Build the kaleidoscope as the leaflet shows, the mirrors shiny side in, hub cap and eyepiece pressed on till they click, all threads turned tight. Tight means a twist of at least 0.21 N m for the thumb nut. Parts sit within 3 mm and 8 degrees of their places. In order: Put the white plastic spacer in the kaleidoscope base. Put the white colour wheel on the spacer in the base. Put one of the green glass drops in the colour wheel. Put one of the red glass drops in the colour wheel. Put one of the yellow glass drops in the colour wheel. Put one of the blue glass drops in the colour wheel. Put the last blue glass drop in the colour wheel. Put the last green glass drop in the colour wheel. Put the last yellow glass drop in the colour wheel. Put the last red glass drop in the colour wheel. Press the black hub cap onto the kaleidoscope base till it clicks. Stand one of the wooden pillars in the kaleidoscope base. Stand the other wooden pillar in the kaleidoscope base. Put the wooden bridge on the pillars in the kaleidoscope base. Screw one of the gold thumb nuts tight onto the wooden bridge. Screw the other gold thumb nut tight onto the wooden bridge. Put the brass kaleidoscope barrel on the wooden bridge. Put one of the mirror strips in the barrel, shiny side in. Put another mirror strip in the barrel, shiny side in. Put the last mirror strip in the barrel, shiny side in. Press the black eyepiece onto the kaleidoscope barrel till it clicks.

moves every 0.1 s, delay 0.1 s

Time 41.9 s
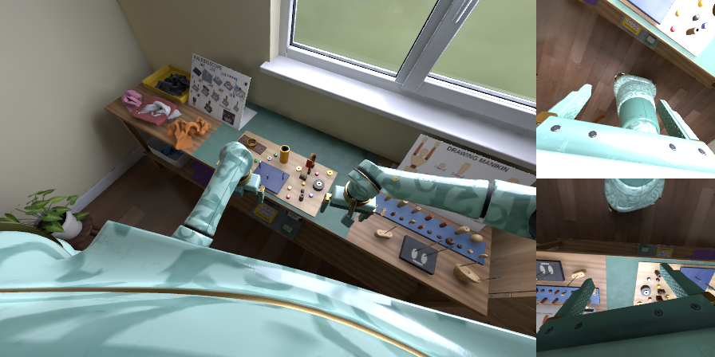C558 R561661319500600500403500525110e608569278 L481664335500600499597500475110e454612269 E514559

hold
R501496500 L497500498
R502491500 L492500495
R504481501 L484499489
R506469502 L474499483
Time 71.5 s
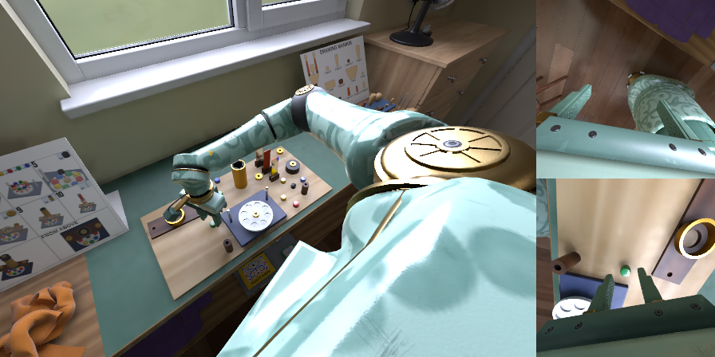C549 R460640334500600499409500542040e525561356 L426666201501600500561500579110e486609161 E448549

hold
R500502500500500500496
R500505500500500500494
R500509500
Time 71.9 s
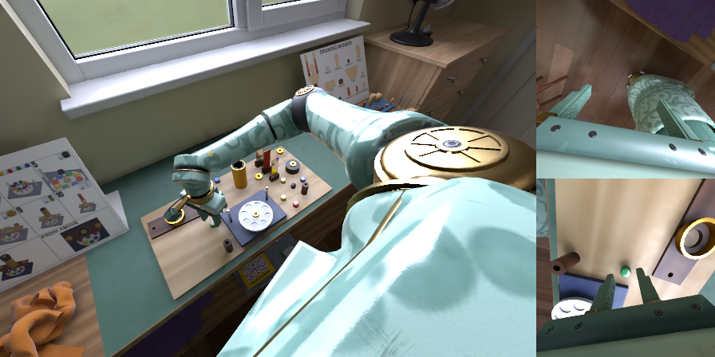C549 R460641334500600499409500542034e525561355 L426666201501600500561500579110e486609161 E448549

R500511500
R501510500
R501507500
R500503500
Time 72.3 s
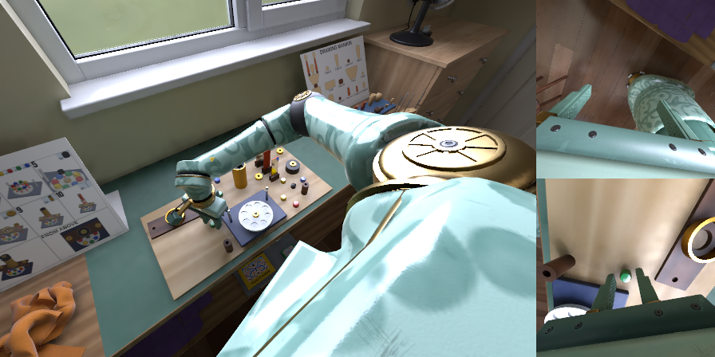C549 R461645334500600499409501542034e524563355 L426666201501600500561500579110e486609161 E448549

hold
hold
R500499500501500500480
hold
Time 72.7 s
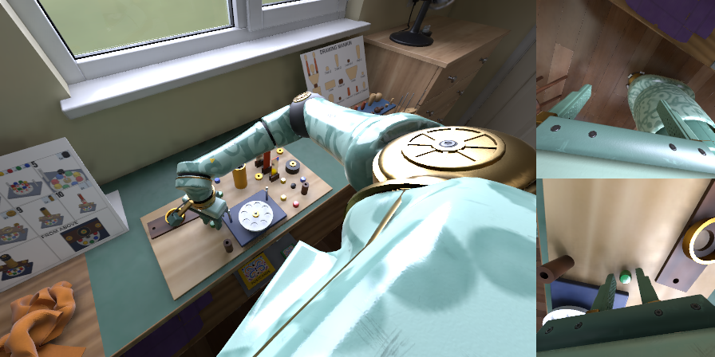C549 R460646334500600499409500542034e524563354 L426666201501600500561500579110e486609161 E448549

hold
hold
hold
R501500500500500500493
R501500500500500500504
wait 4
R500496500
R500490500
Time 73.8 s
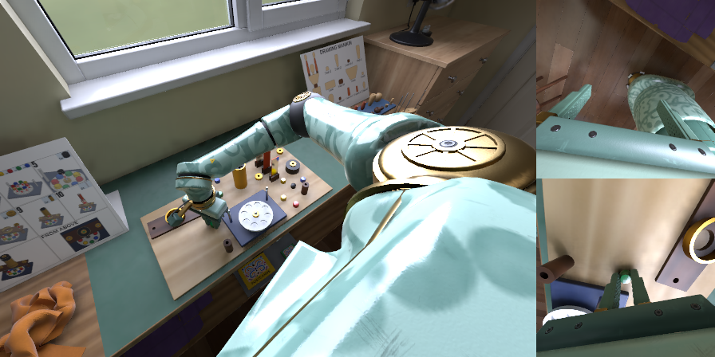C549 R460646334500600500409500542019e524563355 L426666201501600500561500579110e486609161 E448549

R501478500
R502468500500499500500
R507461503500496500500
R513459505500493499500
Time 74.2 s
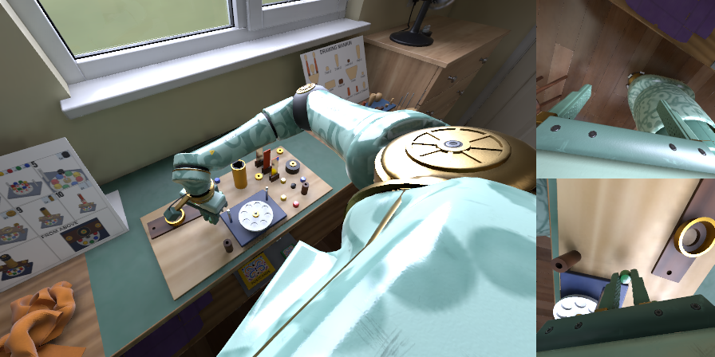C549 R461635334500600500409500541019e527556357 L426666201501600500561500579110e486609161 E448549

R520462508500490499500
R526468510499487499500
R529482511499486500500
R530498512500485500500
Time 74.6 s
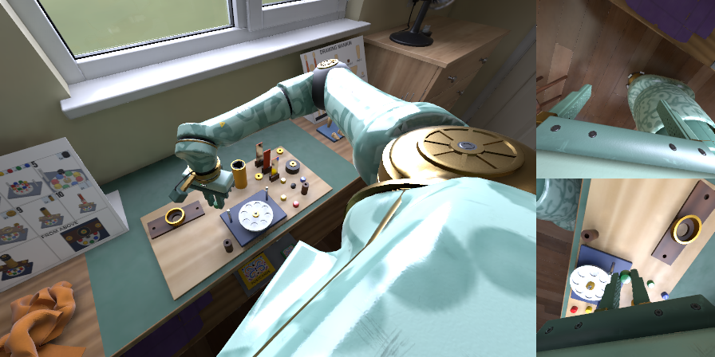C549 R470620338500600500403500526019e539548360 L426666201501600500561500579110e486609161 E448549

R530514512500485499500
R528525511500485499500
R525530510500487500500
R521528509500490500500
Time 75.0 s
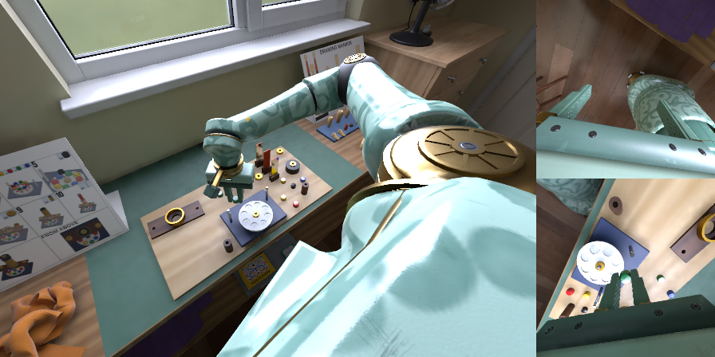C549 R482627343500600500400500504019e549549359 L426666201501600500561500579110e486609161 E448549

R514520506500493500500
R507511503
R503504500
hold
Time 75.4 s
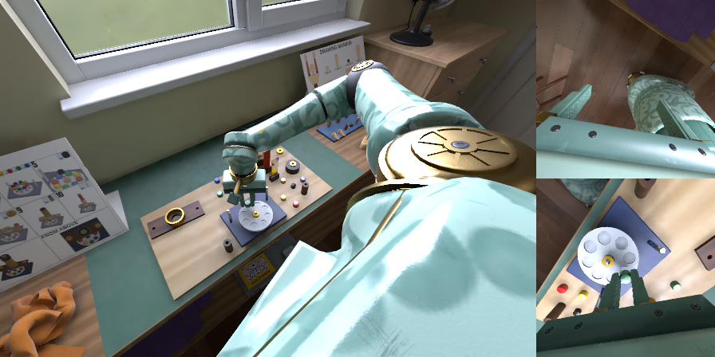C549 R487635345500600499400500496019e552550359 L426666201501600500561500579110e486609161 E448549

R500499500500499500500
hold
hold
hold
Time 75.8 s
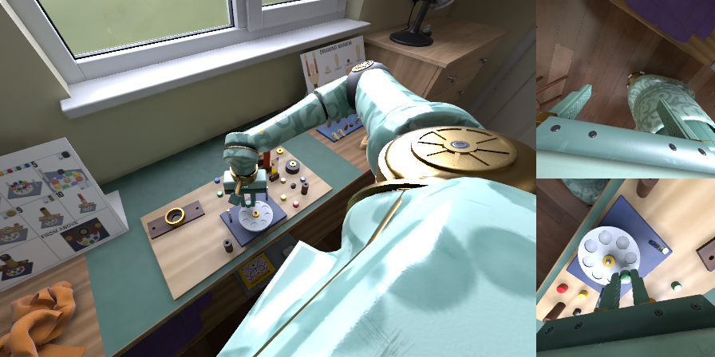C549 R487635345500600499400500495019e552550359 L426666201501600500561500579110e486609161 E448549

R500502500
R500504500
R500505499
R500505499
R500505500
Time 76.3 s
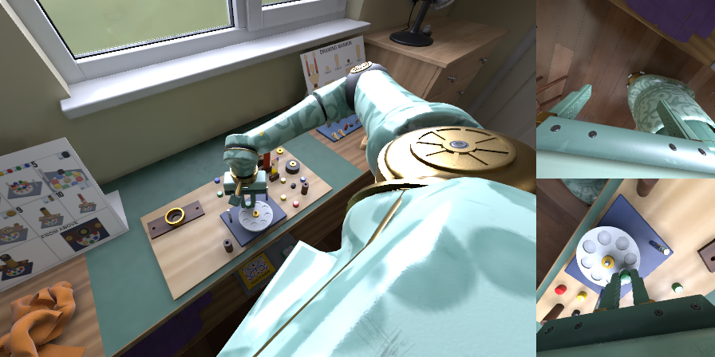C549 R487636345500600499400500495019e551551359 L426666201501600500561500579110e486609161 E448549

R500504500
R501502500
R501501500500500500510
R500500500500500500508
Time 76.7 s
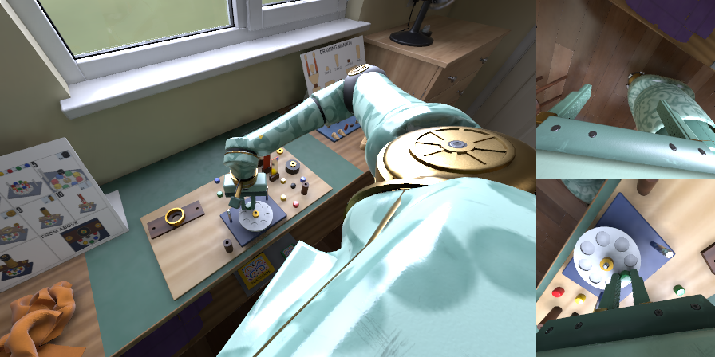C549 R487638345500600500400500495019e551552359 L426666201501600500561500579110e486609161 E448549

hold
hold
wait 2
R500496500
R501490500500501500500
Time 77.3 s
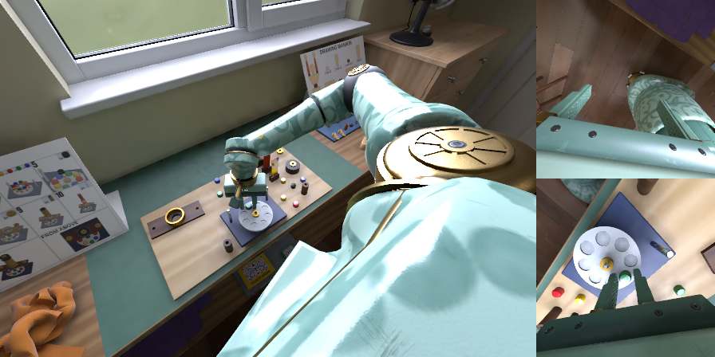C549 R487638345500600500400500495027e551552359 L426666201501600500561500579110e486609161 E448549

R504478500500504500500
R510468501500509500506
R520464503500518500500
R530468505500528500506
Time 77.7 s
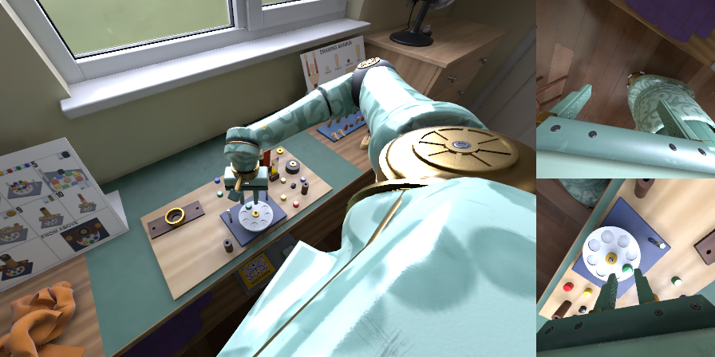C549 R489630345500600500400500501033e555548359 L426666201501600500561500579110e486609161 E448549

R535479506500533499500
R536491507500534499500
R537505507500534500500
R537514506500534500500
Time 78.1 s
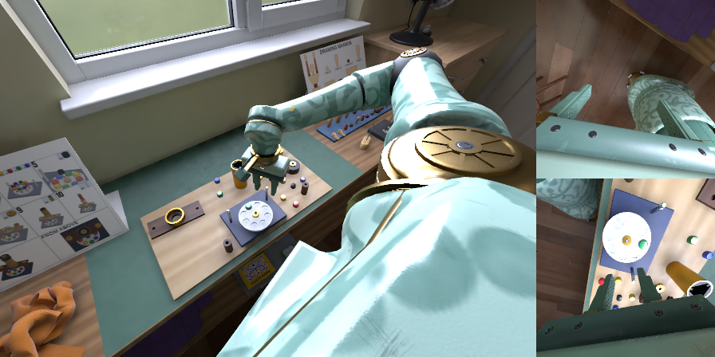C549 R504621348500600500413500550039e575543353 L426666201501600500561500579110e486609161 E448549

R537525506500534500500
R535533507500534500500
R532535506500530500500
R526530505500524500500
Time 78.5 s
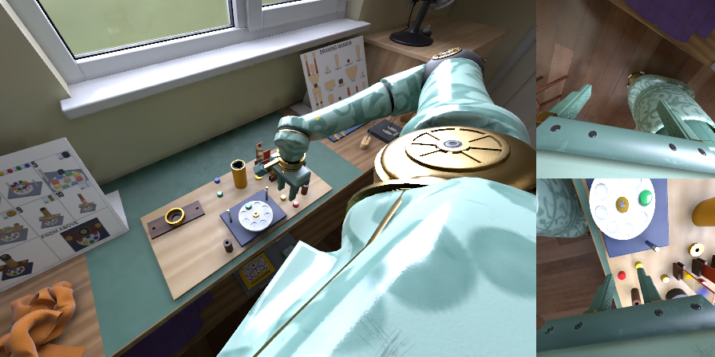C549 R520632351500600500448500586039e583542348 L426666201501600500561500579110e486609161 E448549

R516520502500514500500
R506510501500506500500
R501504500
hold
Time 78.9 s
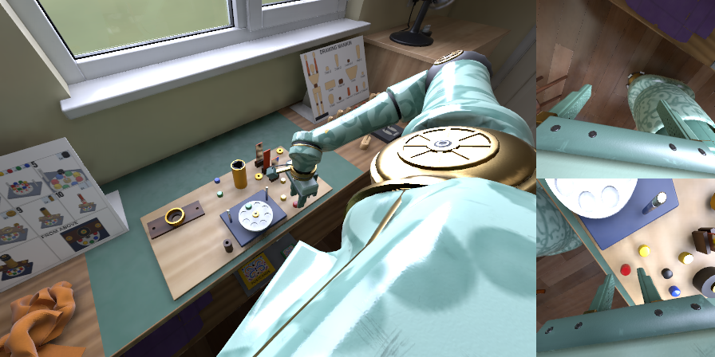C549 R526640352500600500465500594039e583542348 L426666201501600500561500579110e486609161 E448549

hold
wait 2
R500502499500500500497
R500505499500500500495
R500509499
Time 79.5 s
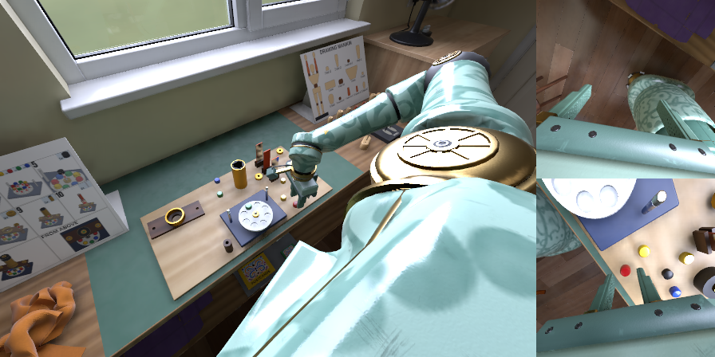C549 R525641352500600500465500594034e583542348 L426666201501600500561500579110e486609161 E448549

R500511499
R500509500
R500506500
R500503500
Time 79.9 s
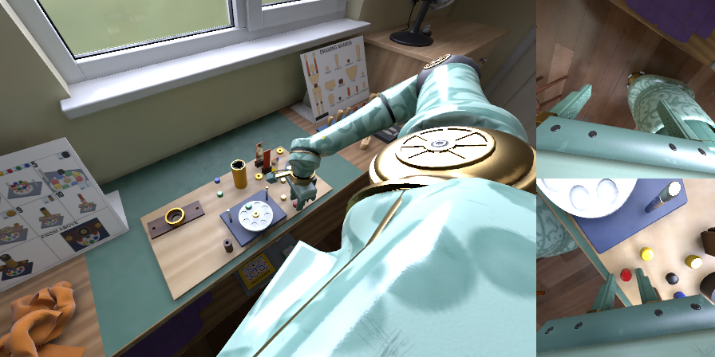C549 R525645352500600500465500594034e581544349 L426666201501600500561500579110e486609161 E448549

hold
hold
R500499499500500500480
hold
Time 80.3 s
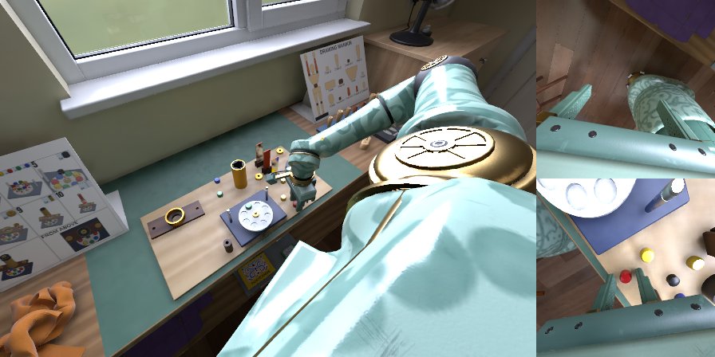C549 R525646352500600500465500594034e581544349 L426666201501600500561500579110e486609161 E448549

R500500500
hold
R500500500500500500493
R500499500500500500504
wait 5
R498496499500501500500
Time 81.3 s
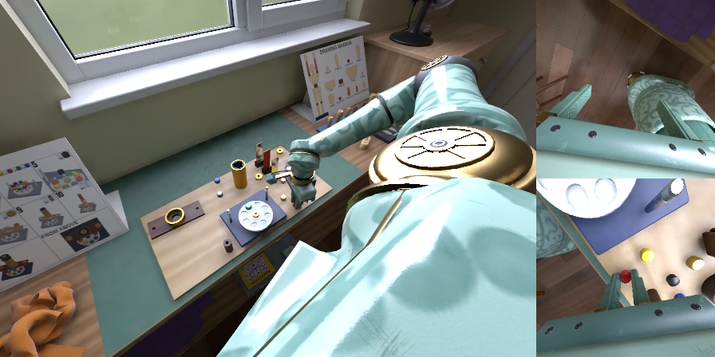C549 R525645352500600500465500594019e581544349 L426666201501600500561500579110e486609161 E448549

R494491497500502500500
R484482495500506500500
R474474492500511500500
R463473488500514500500
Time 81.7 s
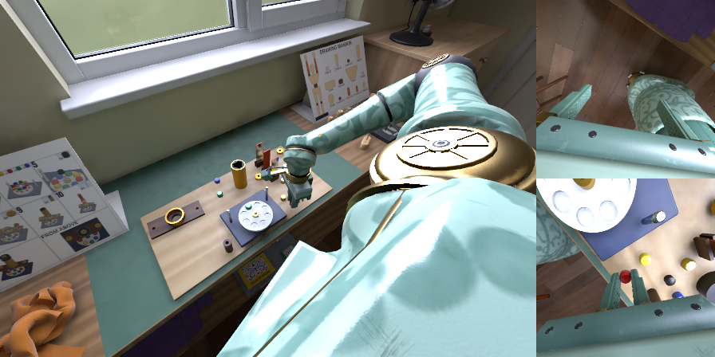C549 R519638350500600500474500596019e579544350 L426666201501600500561500579110e486609161 E448549

R458479487500516500500e470504515
R461489488500515499500e467507515
R468497491500512500500e470509511
R480504492500508500500
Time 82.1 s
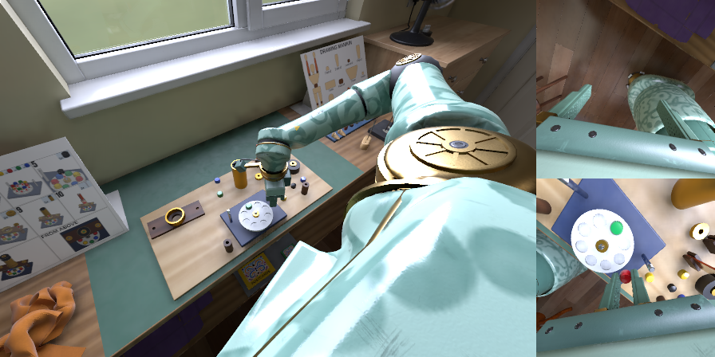C549 R504633345501600500493500600019e570546354 L426666201501600500561500579110e486609161 E448549

R489505496500504501500
R496504499
R500502500500500500500
hold
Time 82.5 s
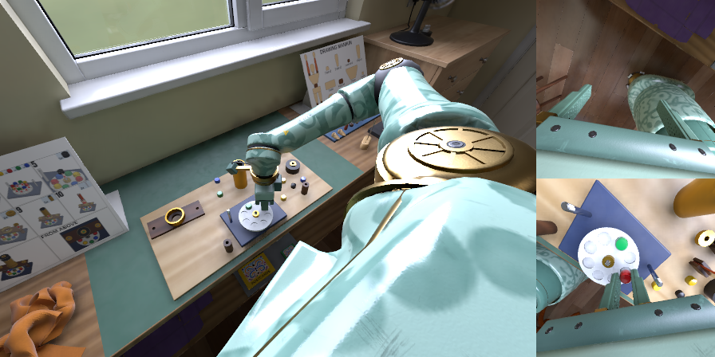C549 R500634344500600500498500600019e564548356 L426665200501600500561500579110e486609161 E448549

hold
hold
R500502500
R500504500
R500505499
